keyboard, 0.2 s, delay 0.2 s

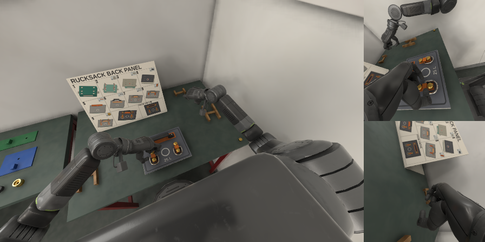R 62 553 541, 2 90 44, -90 -18 41, 16, tips 17 25 106, 17 69 108, 6 43 74, -10 40 66, -22 39 60. L -135 549 184, 17 97 -16, -77 2 -64, 15, tips 17 -26 106, 17 -68 108, 7 -44 73, -10 -42 62, -21 -40 57. Base. Head -23 55. Camera 1465, 0 82 57, 100 0 0

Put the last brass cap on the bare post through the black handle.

R> d17 f2 s19 k5 e9 j3 L> a23 r27 w30 i2 j2 x1 ring 0 1 1 little 0 0 1
